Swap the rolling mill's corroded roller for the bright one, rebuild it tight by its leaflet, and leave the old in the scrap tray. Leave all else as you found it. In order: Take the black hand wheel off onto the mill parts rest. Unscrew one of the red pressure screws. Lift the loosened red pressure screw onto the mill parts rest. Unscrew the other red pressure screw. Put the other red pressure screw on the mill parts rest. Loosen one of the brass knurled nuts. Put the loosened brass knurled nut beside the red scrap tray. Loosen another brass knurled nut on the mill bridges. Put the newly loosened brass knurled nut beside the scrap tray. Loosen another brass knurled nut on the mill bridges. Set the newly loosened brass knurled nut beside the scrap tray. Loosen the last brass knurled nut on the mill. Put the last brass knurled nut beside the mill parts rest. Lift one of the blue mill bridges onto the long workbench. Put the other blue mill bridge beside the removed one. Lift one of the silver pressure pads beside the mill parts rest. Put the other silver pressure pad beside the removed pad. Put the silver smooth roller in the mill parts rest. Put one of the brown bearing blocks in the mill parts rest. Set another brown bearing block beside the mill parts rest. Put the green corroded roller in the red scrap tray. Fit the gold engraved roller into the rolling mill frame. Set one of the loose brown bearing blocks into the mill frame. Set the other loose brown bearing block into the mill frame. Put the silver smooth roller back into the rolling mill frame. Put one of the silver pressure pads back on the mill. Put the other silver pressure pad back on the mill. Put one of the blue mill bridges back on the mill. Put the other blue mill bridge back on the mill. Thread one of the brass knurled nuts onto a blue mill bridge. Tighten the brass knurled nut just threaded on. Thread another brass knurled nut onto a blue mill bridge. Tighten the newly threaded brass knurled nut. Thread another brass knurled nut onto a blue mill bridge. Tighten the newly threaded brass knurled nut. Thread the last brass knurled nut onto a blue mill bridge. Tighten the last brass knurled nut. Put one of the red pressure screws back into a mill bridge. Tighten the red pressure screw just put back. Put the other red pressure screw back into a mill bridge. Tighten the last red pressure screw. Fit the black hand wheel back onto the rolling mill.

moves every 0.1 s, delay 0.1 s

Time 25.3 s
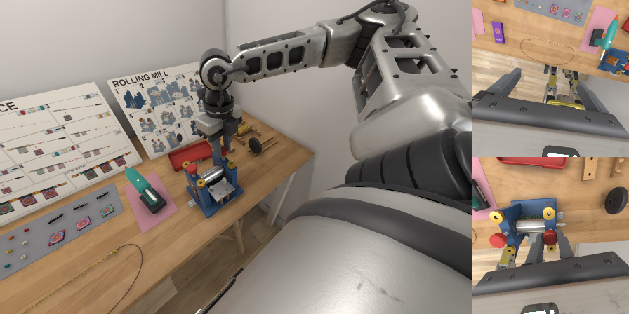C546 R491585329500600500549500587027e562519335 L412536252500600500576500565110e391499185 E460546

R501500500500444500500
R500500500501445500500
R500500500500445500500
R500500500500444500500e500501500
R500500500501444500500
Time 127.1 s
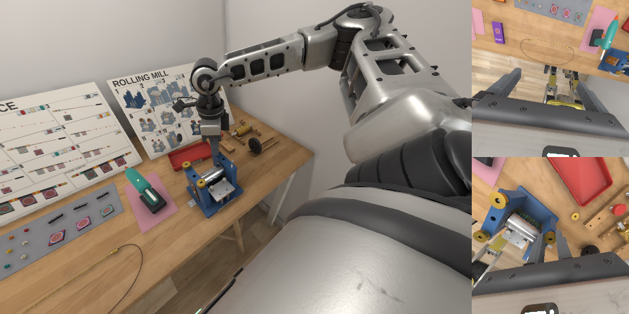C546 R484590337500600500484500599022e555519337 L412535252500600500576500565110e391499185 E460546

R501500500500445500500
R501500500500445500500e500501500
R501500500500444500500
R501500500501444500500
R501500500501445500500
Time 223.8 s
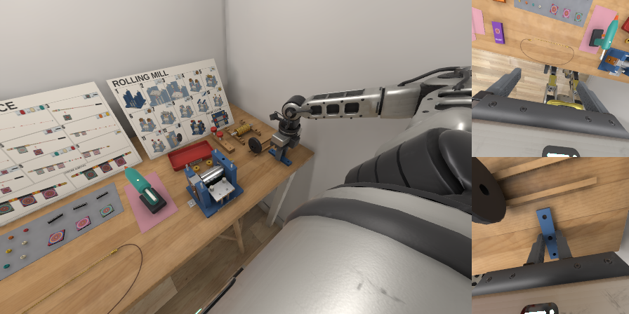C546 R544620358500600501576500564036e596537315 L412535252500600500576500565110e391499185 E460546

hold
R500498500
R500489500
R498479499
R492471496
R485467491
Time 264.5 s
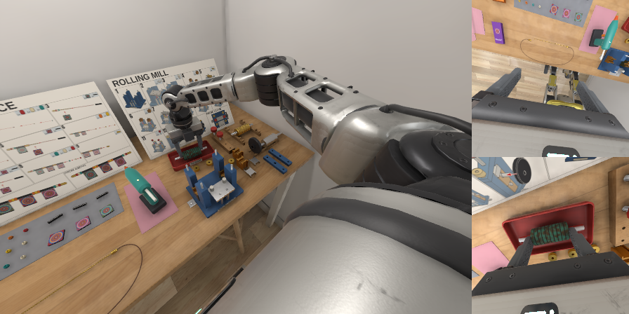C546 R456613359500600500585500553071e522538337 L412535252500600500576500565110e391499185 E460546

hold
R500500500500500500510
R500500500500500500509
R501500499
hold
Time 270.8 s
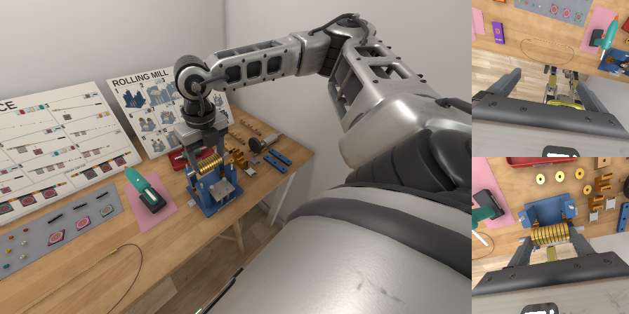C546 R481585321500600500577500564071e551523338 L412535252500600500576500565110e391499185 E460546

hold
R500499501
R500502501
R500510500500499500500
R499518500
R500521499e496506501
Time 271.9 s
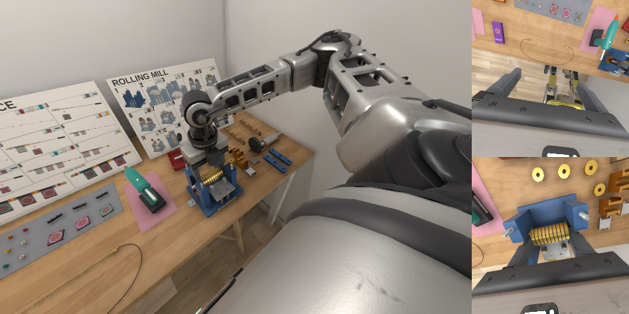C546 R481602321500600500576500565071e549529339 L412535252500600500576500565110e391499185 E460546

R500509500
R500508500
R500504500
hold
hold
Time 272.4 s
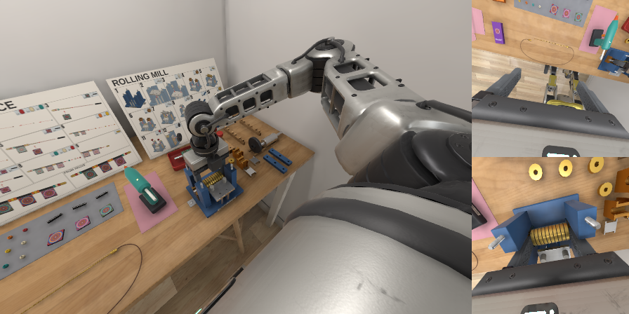C546 R481606321500600500576500565071e548531339 L412535252500600500576500565110e391499185 E460546

hold
R500500500500500500510
R500500500500500500509
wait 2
R500492499
R500478499
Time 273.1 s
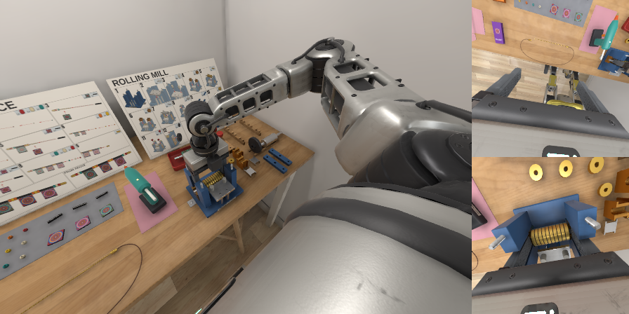C546 R481606321500600500576500565080e548531339 L412535252500600500576500565110e391499185 E460546

R500467500
R500464500
R502464502
R505464505e511484497
R513469512e517486495
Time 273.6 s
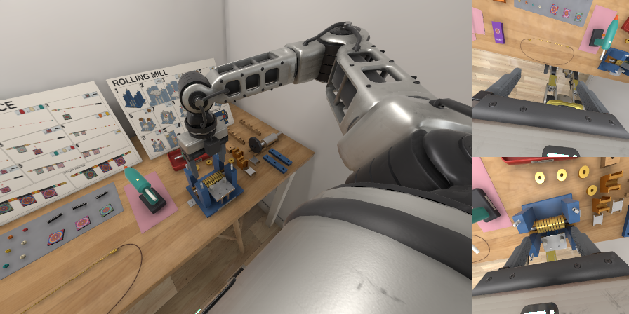C546 R481590321500600500576500565080e551525339 L412535252500600500576500565110e391499185 E460546

R522478523
R528492530
R530505531500501500500
R530517530
R527525528
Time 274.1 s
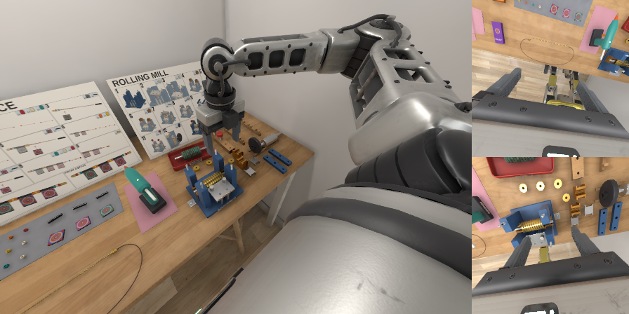C546 R495583335500600500577500564080e568526334 L412535252500600500576500565110e391499185 E460546

R524531524
R520536520
R514537515
R509536510
R504527505e498505501
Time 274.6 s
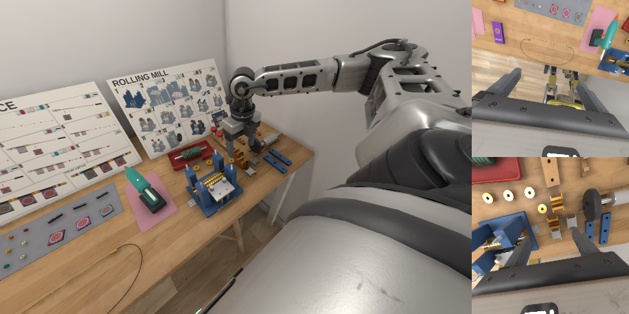C546 R505599346500600500577500564080e574532332 L412535252500600500576500565110e391499185 E460546

R502513501e500500500
hold
hold
hold
hold
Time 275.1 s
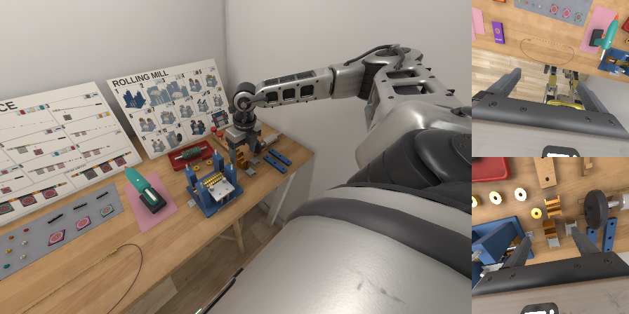C546 R506606347500600500577500564080e574533332 L412535252500600500576500565110e391499185 E460546

R499508500500500500460
R499517500500500500460
R500521500500500500477
R500519501
R500511500
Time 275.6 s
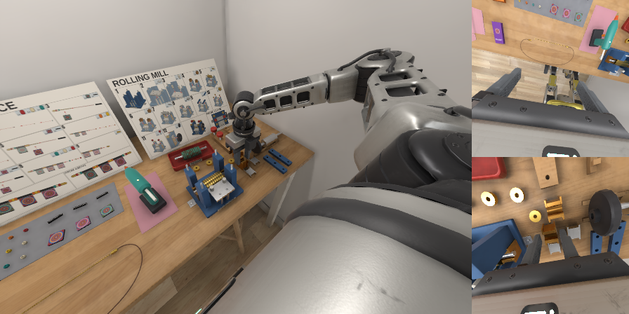C546 R506613347500600500577500564036e573534333 L412535252500600500576500565110e391499185 E460546

hold
R500500500
hold
R500500500500500500464
hold
hold
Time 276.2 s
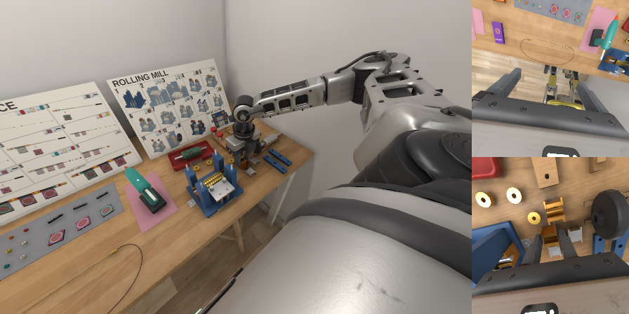C546 R506615347500600500577500564026e572535333 L412535252500600500576500565110e391499185 E460546

hold
R500499500
R500494500
R499486500
R497471498
R495458495
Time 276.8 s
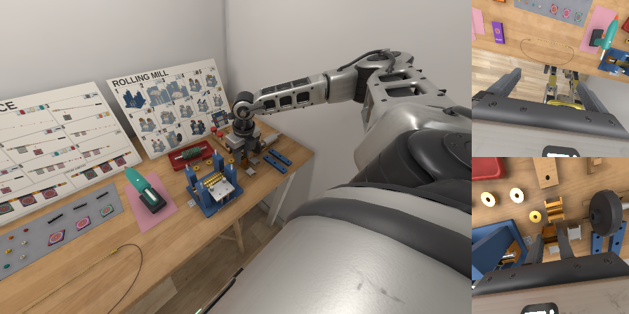C546 R506611347500600500577500564027e573535333 L412535252500600500576500565110e391499185 E460546

R489453489
R482455482e489484504
R475461475e482482507
R470468471
R466476468
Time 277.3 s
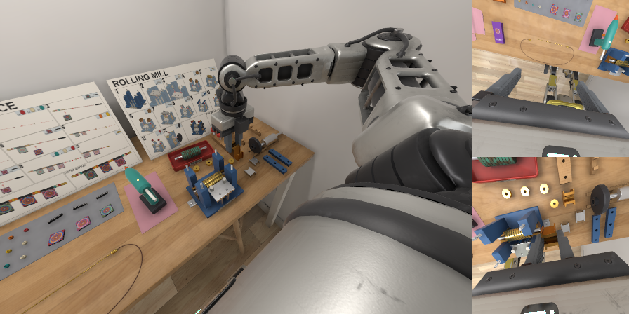C546 R496588338500600500577500564027e570528334 L412535252500600500576500565110e391499185 E460546

R464483465
R462490463
R462497463e456489506
R467507468e458494503
R474513474e464500501
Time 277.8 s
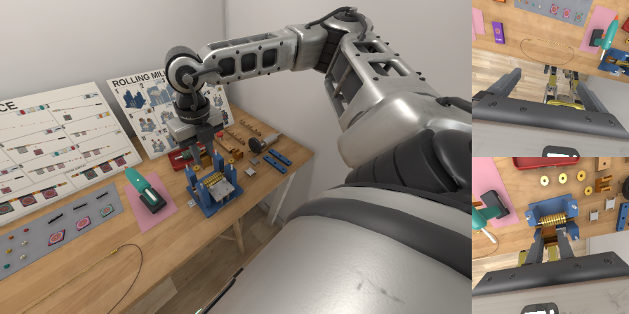C546 R475583317500600501577499564027e544521339 L412535252500600500576500565110e391499185 E460546

R485513485
R495509495
R500504500
hold
hold
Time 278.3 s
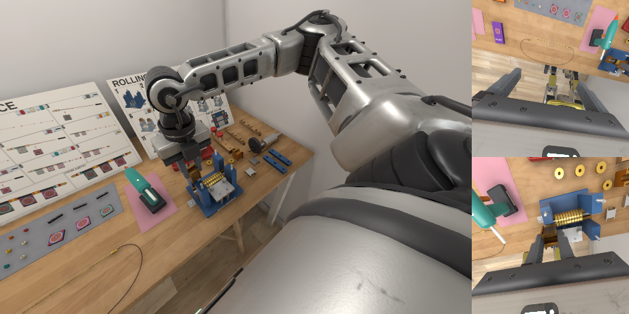C546 R471587313500600500577500564027e538522339 L412535252500600500576500565110e391499185 E460546

R500501501
R500502501
R500504500
R500505500
R500504500
hold
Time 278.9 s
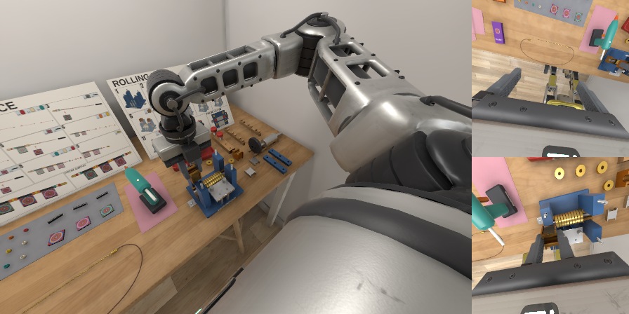C546 R471589313500600500577500564027e538523339 L412535252500600500576500565110e391499185 E460546

hold
hold
R500507500
R500515500
R500519500
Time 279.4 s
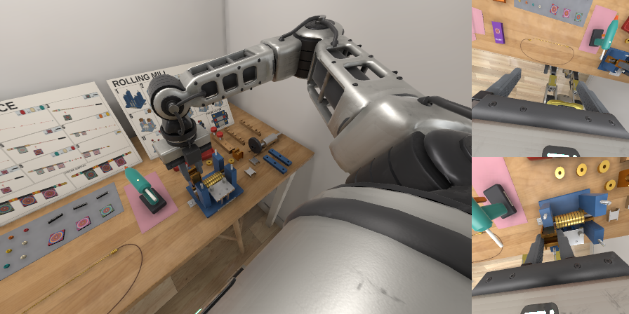C546 R471592313500600500577500564027e538524339 L412535252500600500576500565110e391499185 E460546

R500518500
R500518500
R500517500
R500510500
hold
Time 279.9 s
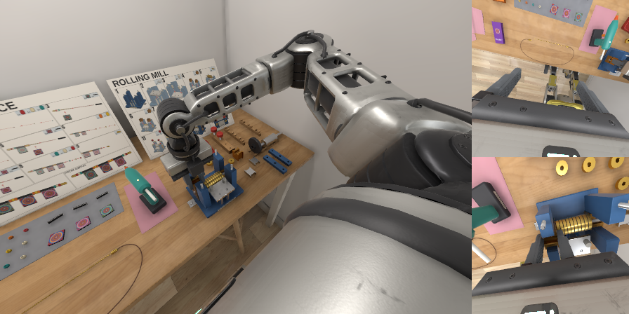C546 R471602313500600500577500564027e536529339 L412535252500600500576500565110e391499185 E460546

hold
R500500500499500500510
R500500500499500500509
R500500500500500500500
hold
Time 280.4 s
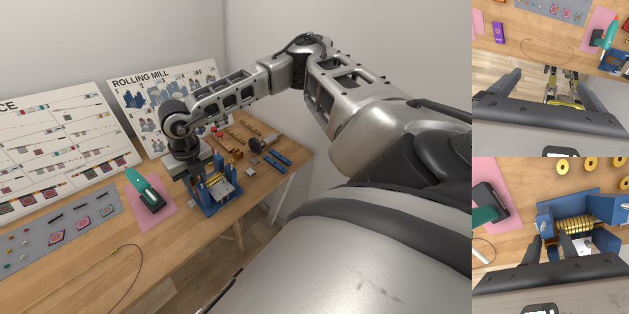C546 R471602313500600500577500564036e536529340 L412535252500600500576500565110e391499185 E460546

R500498500
R500487500
R501474501
R503464503e508481498
R506460508e512479497
R513464519
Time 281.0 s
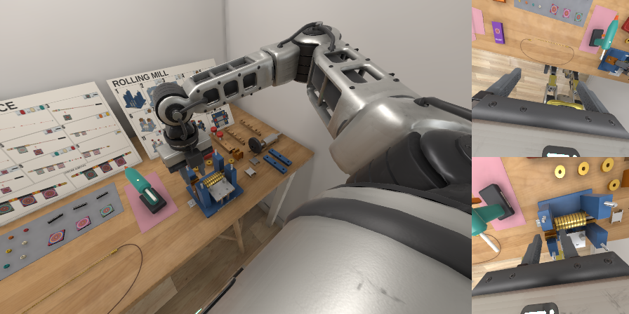C546 R472589314500600500577500564036e540522339 L412535252500600500576500565110e391499185 E460546

R520472530
R525487537
R527500541
R528511542
R528518541
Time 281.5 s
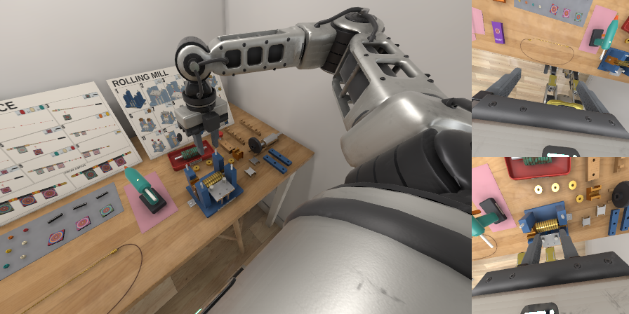C546 R482580330500600499577501564036e554522338 L412535252500600500576500565110e391499185 E460546

R526523539
R525526536
R523530534e514508496
R521533532
R516535525
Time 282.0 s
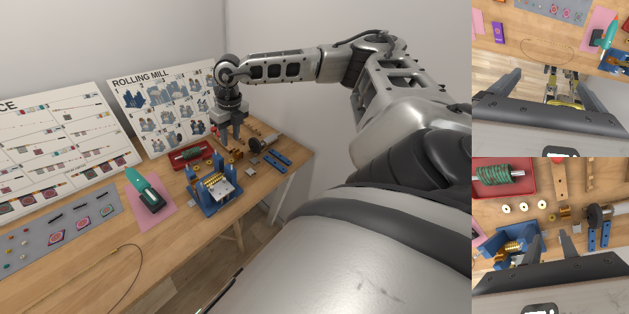C546 R496593351500600499577501564036e566529335 L412535252500600500576500565110e391499185 E460546

R512534517
R506520509
R502506503
hold
hold
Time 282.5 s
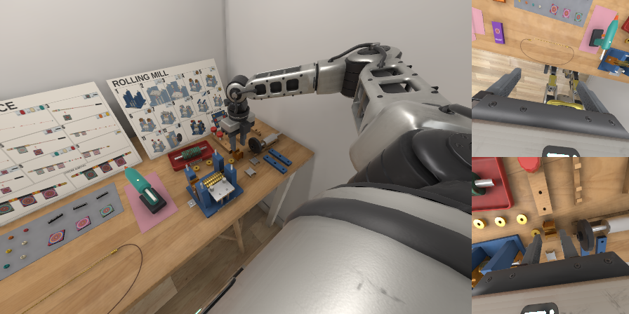C546 R502606359500600499577500564036e567533335 L412535252500600500576500565110e391499185 E460546

R499508500
R499517500
R500520499
R501518499
R500511500
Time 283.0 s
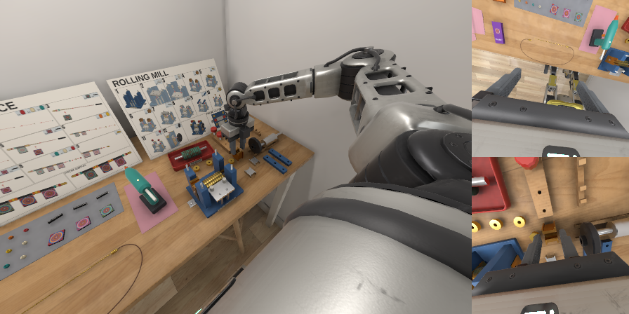C546 R502612359500600499577500564036e566535335 L412535252500600500576500565110e391499185 E460546

hold
hold
hold
R500500500500500500464
hold
hold
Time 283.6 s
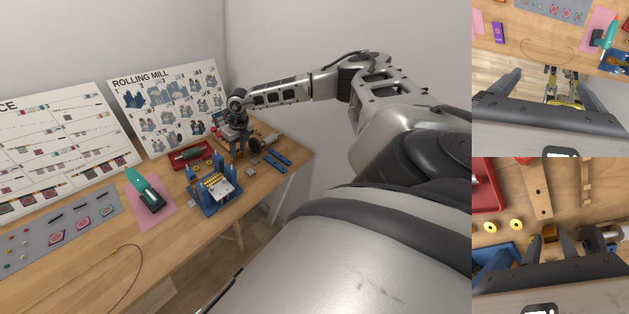C546 R502615359500600500577500564028e566536336 L412535252500600500576500565110e391499185 E460546

hold
R500497500
R500491500
R498482496
R496473489
R493467483
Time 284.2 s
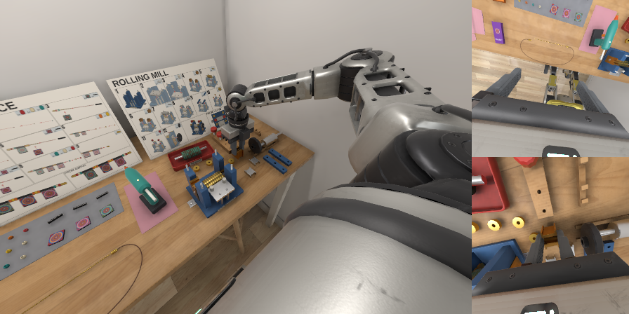C546 R501610357500600500577500564027e567534335 L412535252500600500576500565110e391499185 E460546

R491465477
R489466472e501486499
R488468470500500500500
R487470469
R487472467
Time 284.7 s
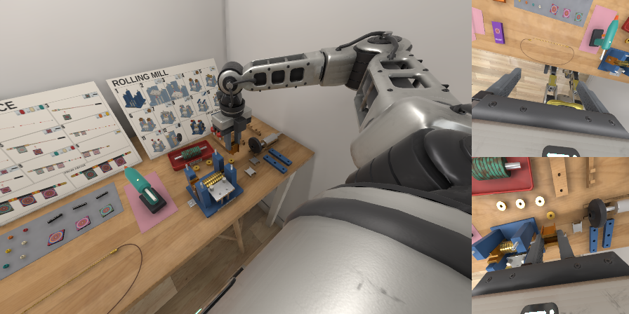C546 R497593345500600500577500564027e567528335 L412535252500600500576500565110e391499185 E460546

R488480468
R489493471
R492502479
R496506490
R499505498
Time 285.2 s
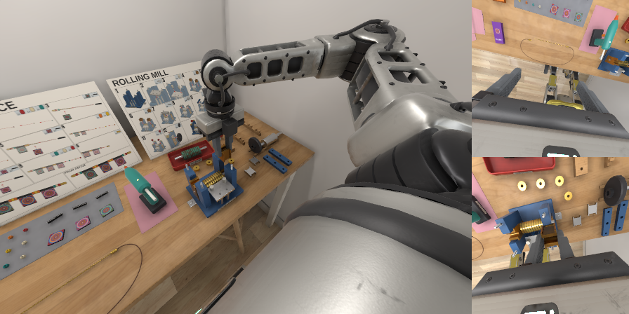C546 R491586330500600500577500564027e562525336 L412535252500600500576500565110e391499185 E460546

hold
hold
hold
R500501500
R500502500
R500504500
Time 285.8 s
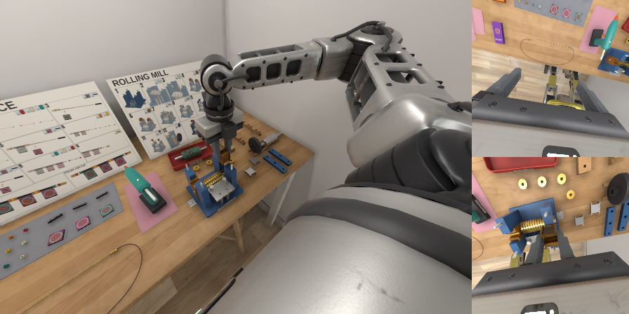C546 R490587329500600500577500564027e562526336 L412535252500600500576500565110e391499185 E460546

R500505500
hold
R500501500
hold
hold
R500507500
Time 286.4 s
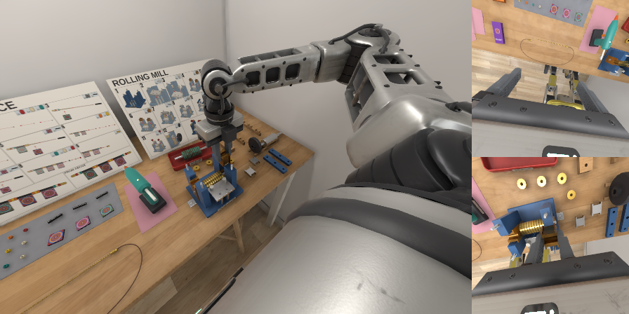C546 R490589329500600500577500564027e562526336 L412535252500600500576500565110e391499185 E460546

R500515500
R500519500
R500518500
R500518500
R500516500e497502501
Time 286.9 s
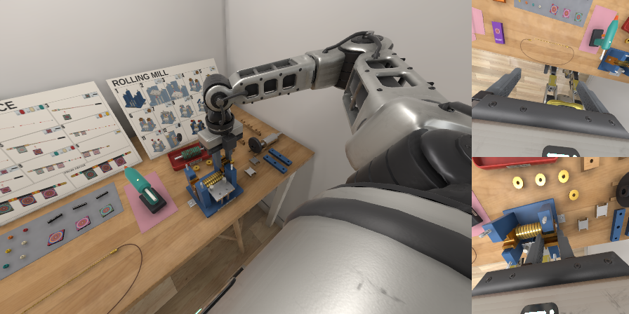C546 R490597329500600500577500564027e561529337 L412535252500600500576500565110e391499185 E460546

R500509500
R500502500
R500500500
hold
R500500500500500500540
